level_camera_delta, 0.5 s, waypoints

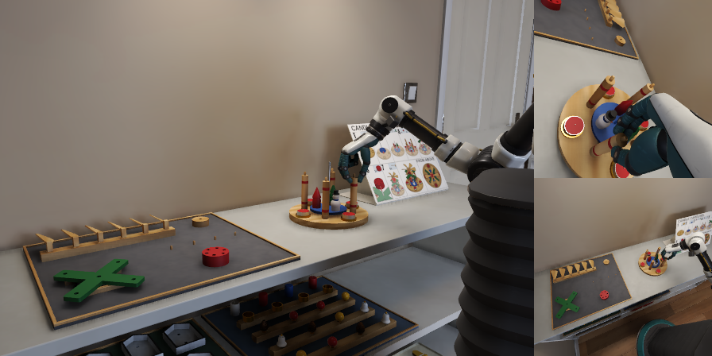R 261 256 1252, 1 100 -4, -100 1 8, 13, tips 14 33 124, 24 61 125, 6 61 125, -9 41 60, -21 40 54. Base. Camera 1205, 0 20 98, 100 0 0

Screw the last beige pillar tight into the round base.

R499500499501625496487t503508498i500495499m500495499r499502497l500502497 B500500500
